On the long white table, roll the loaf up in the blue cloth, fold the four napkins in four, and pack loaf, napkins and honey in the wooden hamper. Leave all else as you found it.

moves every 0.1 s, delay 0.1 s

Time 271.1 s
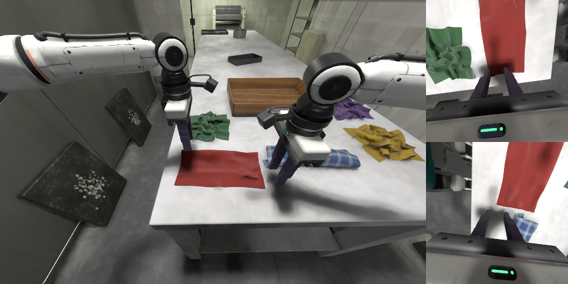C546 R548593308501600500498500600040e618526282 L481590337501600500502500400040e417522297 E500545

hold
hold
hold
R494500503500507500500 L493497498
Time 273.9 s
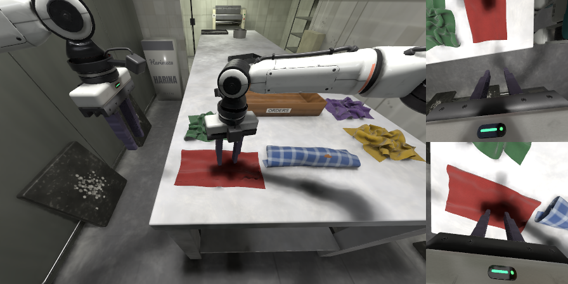C546 R513601326500600499599500515040e583522301 L448576323500600500502500400040e389518277 E500545

R489512505500513500500 L493497496
R493517504500508501500 L496498497
R498521502
R501515500
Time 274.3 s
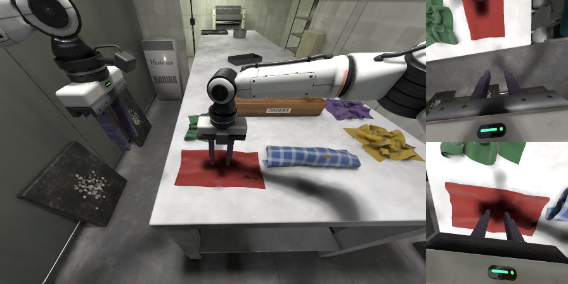C546 R509606328500600500600500497040e578525303 L446575321500600500502500400040e388518275 E500545

hold
R500500499
hold
hold
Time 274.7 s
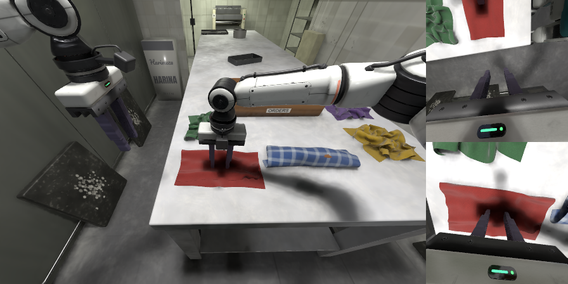C546 R509610328500600500600500496040e578527303 L445575321500600500502500400040e387518275 E500545

R500501500
R500503500
R500504500
R500504500
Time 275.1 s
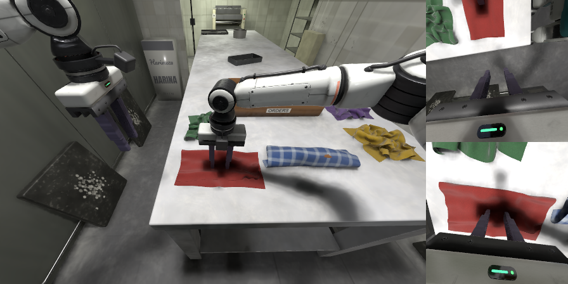C546 R509611328500600500600500497040e578527303 L445575321500600500502500400040e387518275 E500545

R500504500
R500504500
R500505500
hold
R500504500
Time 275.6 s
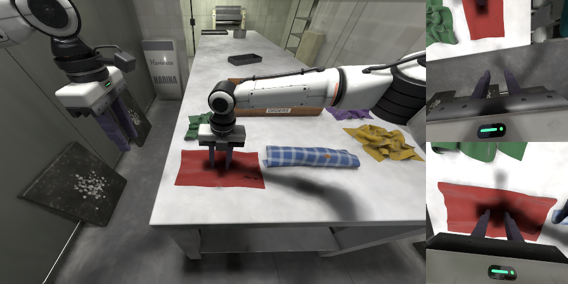C545 R509612328500600500600500496040e578528304 L445575321500600500502500400040e387518275 E500545

R500504500500500500493
hold
hold
R500504500500500500504
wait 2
R500504500500500500495
hold
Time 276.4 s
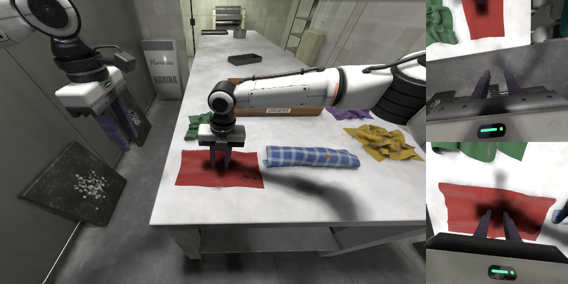C546 R509612328500600500600500496034e578528304 L445575321500600500502500400040e387518275 E500545

hold
hold
hold
hold
R501504500500500500495
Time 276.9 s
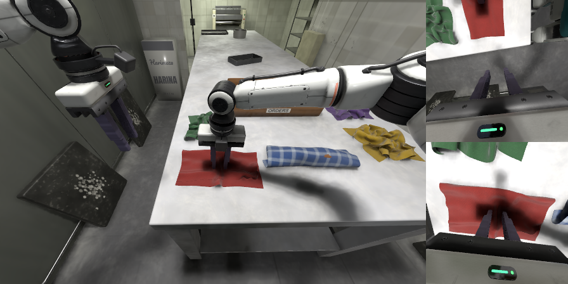C546 R508612328500600501600500496029e578528303 L445575321500600500502500400040e387518275 E500545

hold
R501503500499500500494
hold
R500504500500500500495
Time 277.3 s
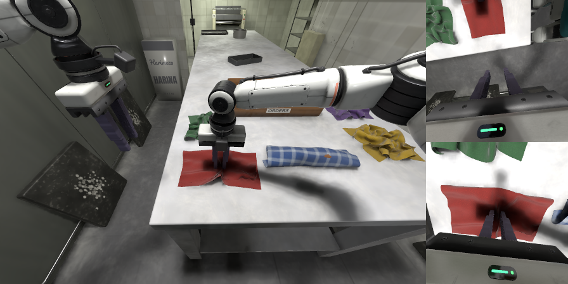C546 R509612328499600500600501496018e578528303 L445575321500600500502500400040e387518275 E500545

hold
R500504500500500500495
hold
R501504499500499500497
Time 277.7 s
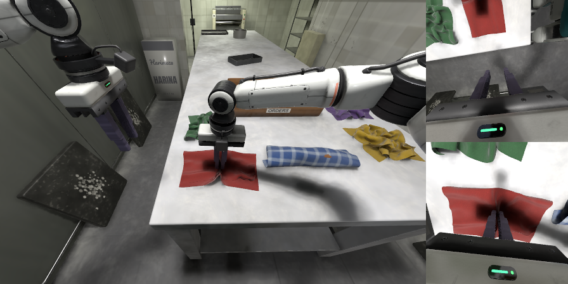C546 R509612329499600500600501496008e578528303 L445575321500600500502500400040e387518275 E500545

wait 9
R500505500
hold
R501504499
hold
hold
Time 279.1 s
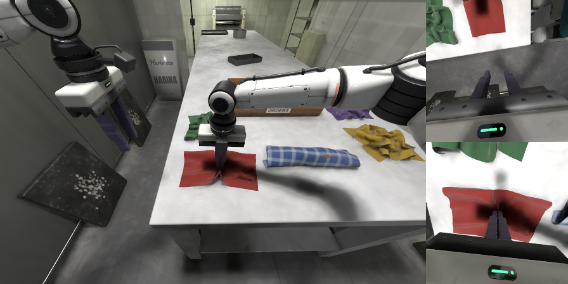C546 R509612328499600501600501497003e578528303 L445575321500600500502500400040e387518275 E500545

hold
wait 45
R500492500
R500484500499500499500
R500479500
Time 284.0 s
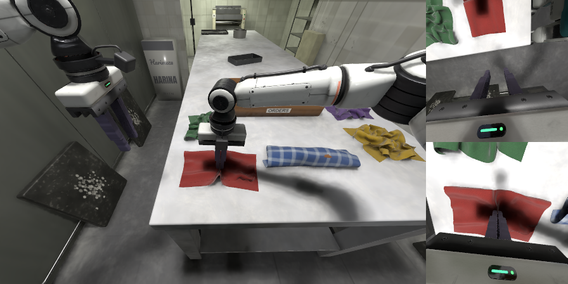C546 R509609328500600500600500497003e578527303 L445575321500600500502500400040e387518275 E500545

R500478499 L500500500
R501477500
R500478500
R500478500
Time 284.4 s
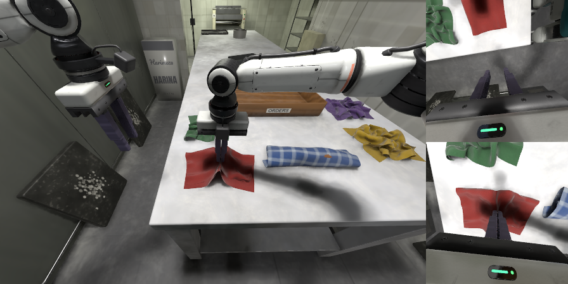C546 R509600328500600500600500497003e579523302 L445575321500600500502500400040e387518275 E500545

R500477500e498487497
R500478500e497487497
R501478501499499499500
R502478502499495499500
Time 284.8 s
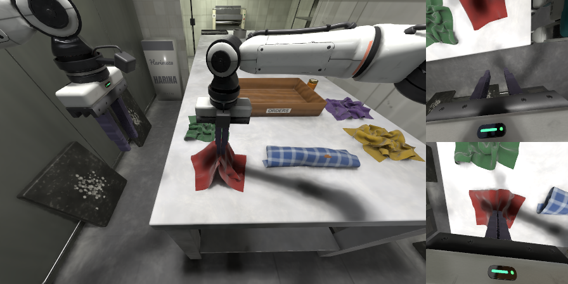C546 R509590328500600500600500497003e579518301 L446575321500600500502500400040e387518275 E500545

R503479504500492500500
R504479504500491500500
R505479505500490500500
R505480506500489500500
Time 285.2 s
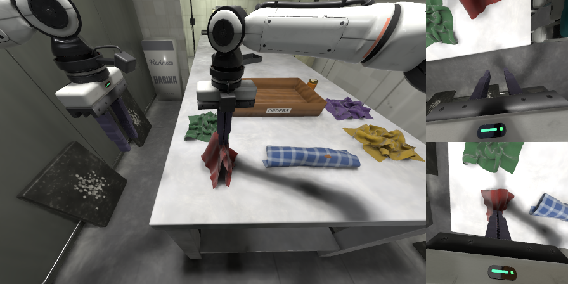C546 R510580330501600499600499509003e578515300 L445575321500600500502500400040e387518275 E500545

R505482506501489499500
R506485508502489499500
R507489509503488499500
R508492510503487499500e504495497
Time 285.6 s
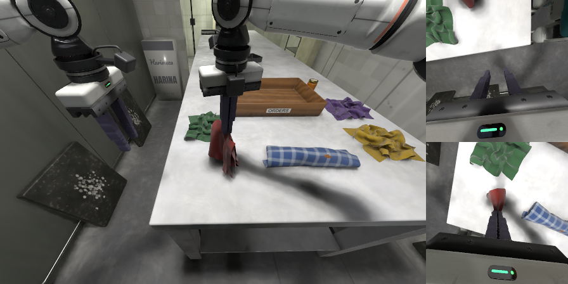C546 R513573333501600502596498526003e579513299 L446575321500600500502500400040e387518275 E500545

R508492510504487499500
R507491510504487499500
R507491509503487499500
R508492510503487499500
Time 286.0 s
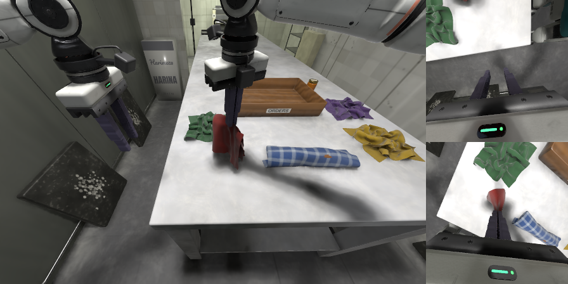C546 R516569337502600507589495545003e581511298 L445575321500600500502500400040e387518275 E500545

R508492510504487499500
R508491510504487499500
R506492509503488499500
R504495506502493499500
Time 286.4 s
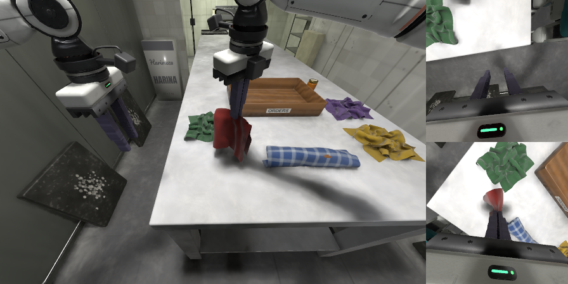C546 R519565342501599513578491562003e583511297 L445575321500600500502500400040e387518275 E500545

hold
hold
hold
hold
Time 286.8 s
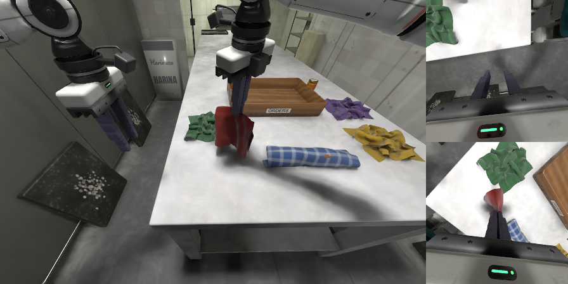C546 R520564343501599514576490564003e584511297 L445575321500600500502500400040e387518275 E500545

hold
hold
hold
hold
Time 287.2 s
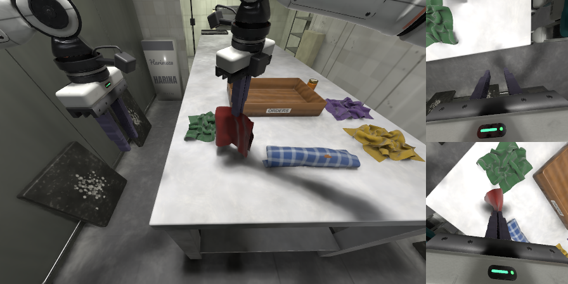C546 R520565343501599514576490564003e584511297 L445575321500600500502500400040e387518275 E500545

hold
hold
hold
hold
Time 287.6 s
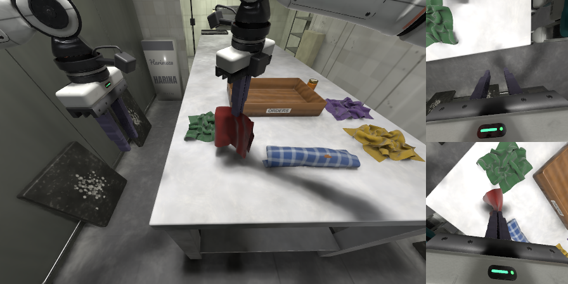C546 R520565343501599514576490564003e584511297 L445575321500600500502500400040e387518275 E500545

hold
hold
hold
R507500509501496500500
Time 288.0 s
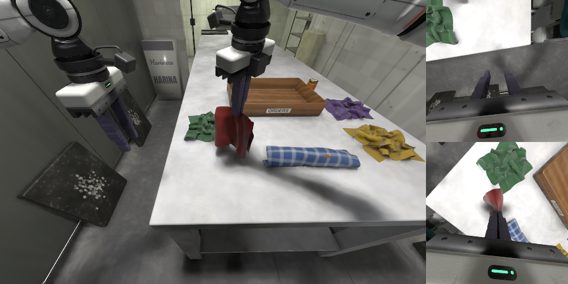C546 R520565343501599514576490564003e584511297 L445575321500600500502500400040e387518275 E500545

R514500517502492499500
R518501520503491498500
R517501520503490498500e506501498
R517500520503490498500
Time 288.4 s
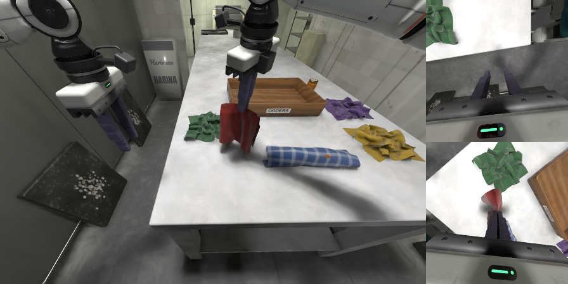C546 R526565350501598517568487572003e586512297 L445575321500600500502500400040e387518275 E500545

R517499521504491498500
R517500521504491498500
R517501520503491498500
R517501520503491498500
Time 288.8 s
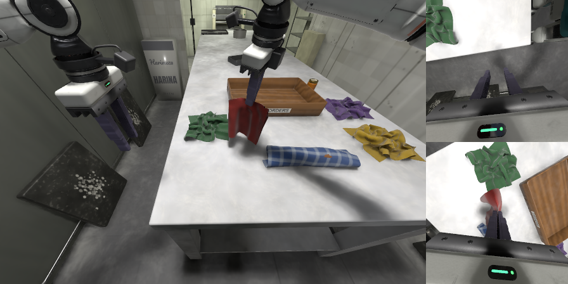C546 R533564359501597522556481581003e589513296 L445575321500600500502500400040e387518275 E500545

R516500520503491498500
R516499520503491498500
R517500520504491498500
R517501520504491498500
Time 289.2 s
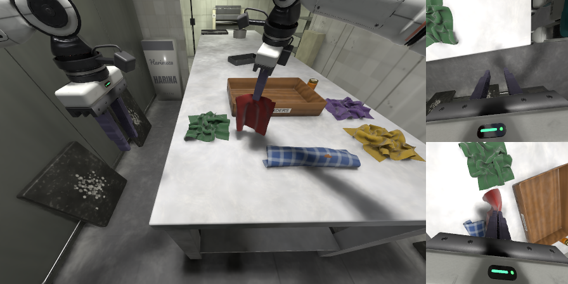C546 R540564368500596526544476587003e590515296 L445575321500600500502500400040e387518275 E500545

R517501520503491498500
R517502520504492497500e503501499
R516504519505492497500
R516505519505492497500
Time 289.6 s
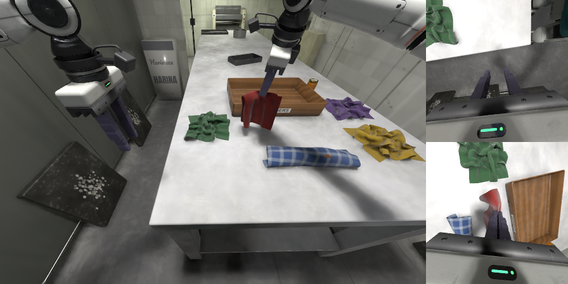C546 R548565377500595532531470590003e592517296 L446575321500600500502500400040e387518275 E500545

R517506519505493497500
R517507519505493497500
R517507519505493497500
R517507519505493496500
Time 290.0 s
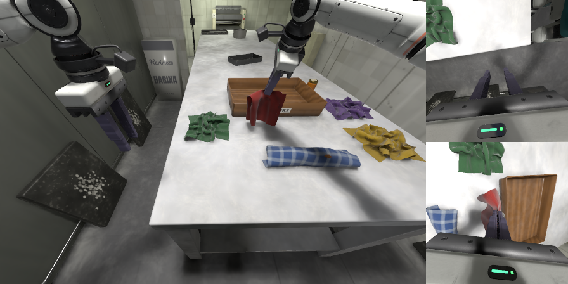C546 R555568385500592538519462591003e594520296 L446575321500600500502500400040e387518275 E500545

R517507519505493496500
R517506519505493497500
R516507519505493497500
R516507519505493497500
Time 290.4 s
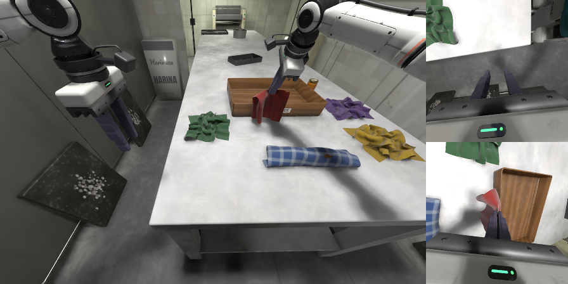C546 R562571394500589545507455589003e595523297 L445575321500600500502500400040e387518275 E500545

R515506517505493497500
R510503511
R503500504502499499500
hold
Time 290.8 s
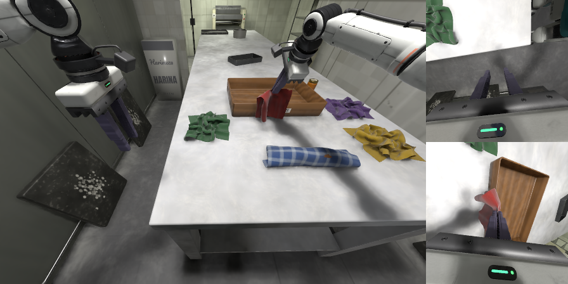C546 R568573400499587549499451587003e596526297 L445575321500600500502500400040e387518275 E500545

hold
hold
hold
R500500500
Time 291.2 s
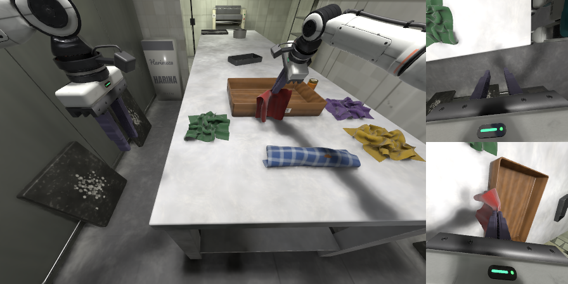C546 R567573400499587550498450587003e596526297 L445575321500600500502500400040e387518275 E500545

hold
hold
hold
hold
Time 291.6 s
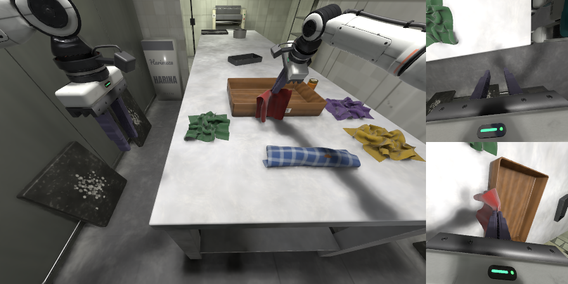C546 R568573400499587550499450587003e596526297 L445575321500600500502500400040e387518275 E500545

hold
hold
hold
hold
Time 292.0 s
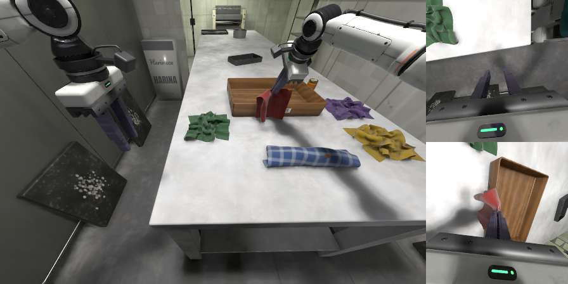C546 R568573400499587550499450587003e596526297 L445575321500600500502500400040e387518275 E500545

hold
hold
hold
hold
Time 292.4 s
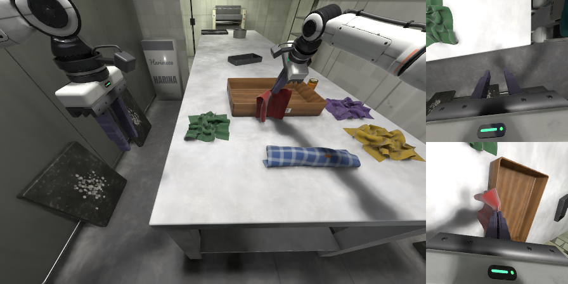C546 R568573400499587550499450587003e596526297 L445575321500600500502500400040e387518275 E500545

hold
hold
hold
hold
hold
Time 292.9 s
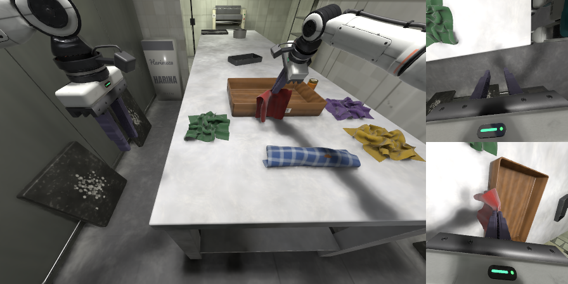C546 R568573400499587550499450587003e596526297 L445575321500600500502500400040e387518275 E500545

R500506497
R501512494e509501496
R501514493
R501512492
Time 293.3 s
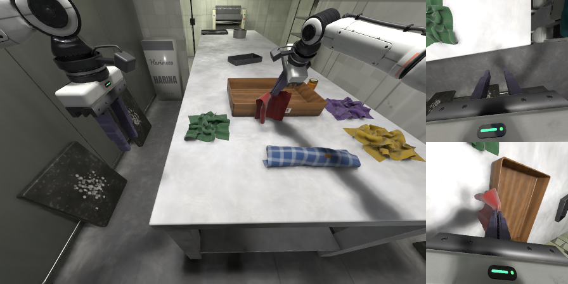C546 R568576399499587550498450587003e598527296 L446575321500600500502500400040e387518275 E500545

R500511489
R500509488
R500509487
R500509487
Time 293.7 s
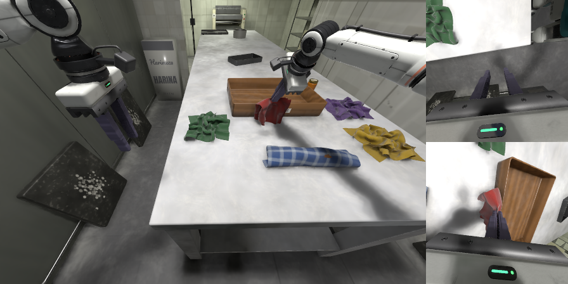C546 R568581394499586550499450586003e603528294 L445575321500600500502500400040e387518275 E500545

R501509487
R500509488
R500509488
R500510489
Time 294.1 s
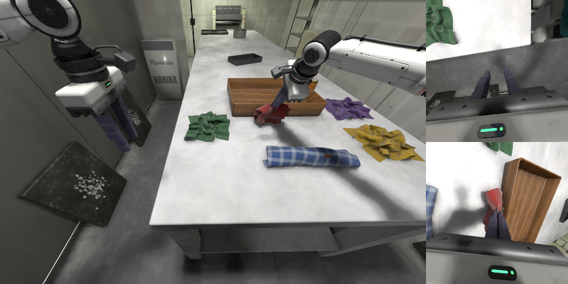C546 R568585389499586550499450586003e608529291 L445575321500600500502500400040e387518275 E500545

R500510489
R500510489
R500510488499499501500
R500511488e508500493
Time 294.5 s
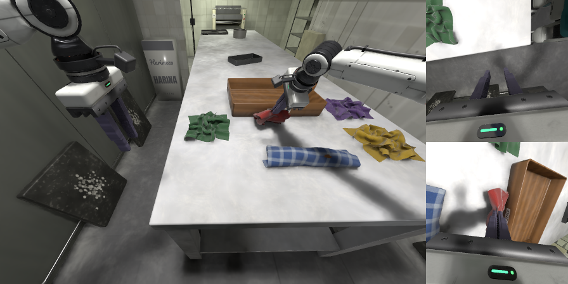C546 R568589384499586550499450586003e612531288 L445575321500600500502500400040e387518275 E500545

R500511489500500500500
R500509489
R500510488
R500510488
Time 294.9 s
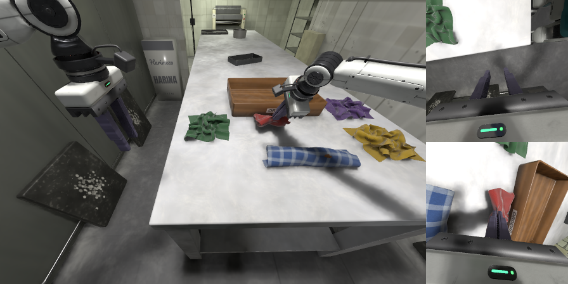C546 R568593378499587550498450587003e616531286 L445575321500600500502500400040e387518275 E500545

R501510489
R500510489
R500511489
R500510488
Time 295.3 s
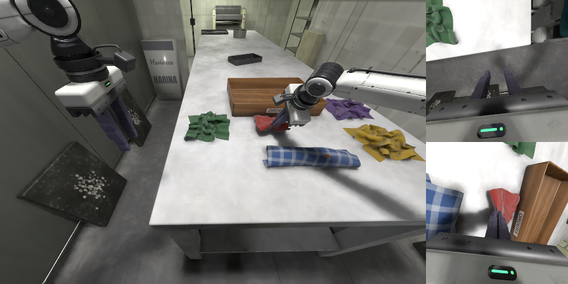C546 R568598373499587550498450587003e618533283 L445575321500600500502500400040e387518275 E500545

R500510488
R500510488
R500510488
R500509488
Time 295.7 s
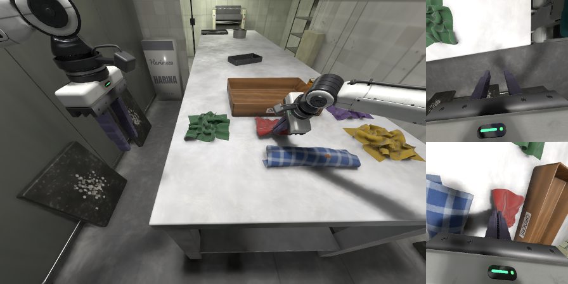C546 R568602368499587550498450587003e621535281 L445575321500600500502500400040e387518275 E500545

R500509489
R500509490
R500506493
hold
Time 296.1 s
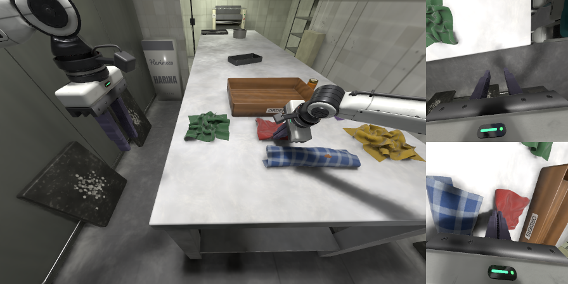C546 R568606363499587550498450587003e623537278 L445575321500600500502500400040e387518275 E500545

hold
hold
hold
R500504496
R499507493500500500517
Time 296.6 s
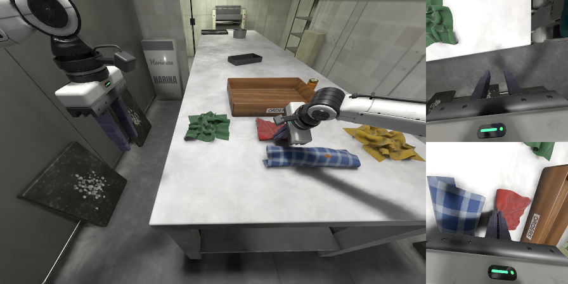C546 R568607363499587550498450587003e624537278 L445575321500600500502500400040e387518275 E500545

R500504497
R501498503500500500520
R500494501
R500491496500500499511
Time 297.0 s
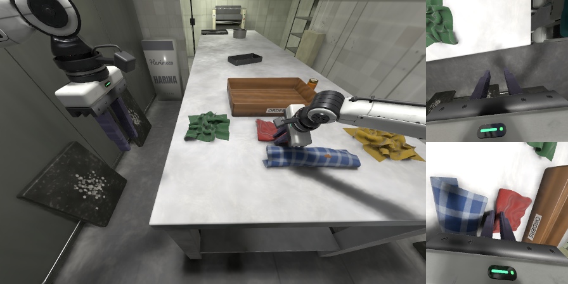C546 R568608362499587550498450587023e624537278 L445575321500600500502500400040e387518275 E500545

R500490492
R499491492
R497490494499500501500e500493499
R494489496497500501503
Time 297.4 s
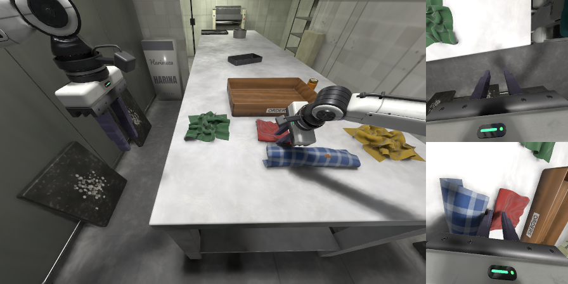C546 R568604359499587550498450587026e625536276 L445575321500600500502500400040e387518275 E500545

R493489497496500500500
R493490498497500500500
R494489498497500500500
R494489497497500500503
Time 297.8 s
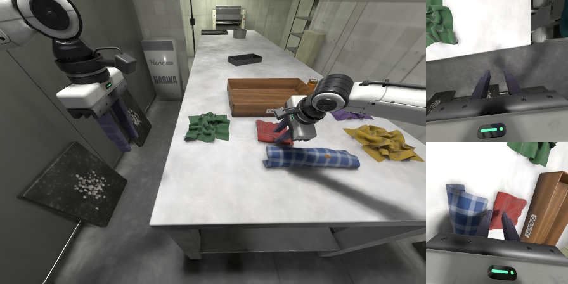C546 R565600357499589546498454589029e624533278 L446575321500600500502500400040e387518275 E500545

R493489497497500500500
R493489497497500500500
R494489497497500499500
R494490497497500500504
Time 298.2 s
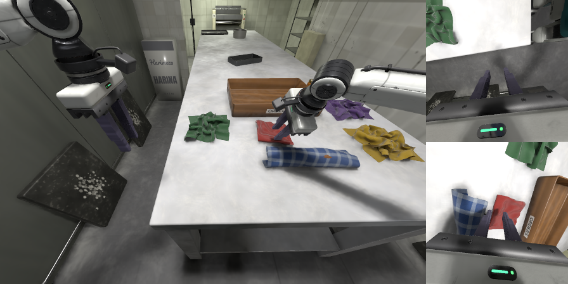C546 R562595356499591542498458591032e621531280 L445575321500600500502500400040e387518275 E500545

R494490498497500500500
R494490498497500500500
R496493498
hold
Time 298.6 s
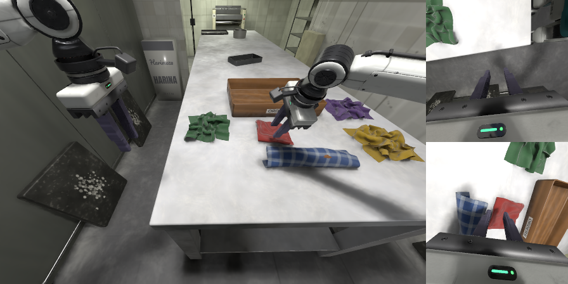C546 R560590355499593538498462593036e619529282 L445575321500600500502500400040e387518275 E500545

R500500500
hold
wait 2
R490500502497501500500 L507504512
R480500504495502500500e480494517 L514508523
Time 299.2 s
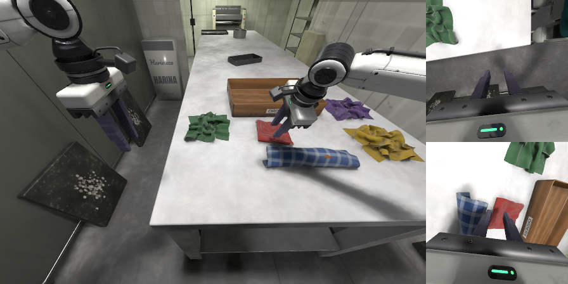C546 R560590355499593538498462593036e619528282 L446575321500600500502500400040e387518275 E500545

R476500506495502500500e477493518 L517511528
R477499505495502500500e477495517 L517510528500500500497
R477498504495502500500e476496517 L518509527501500500497
R477499505495502500500e475497516 L517509526
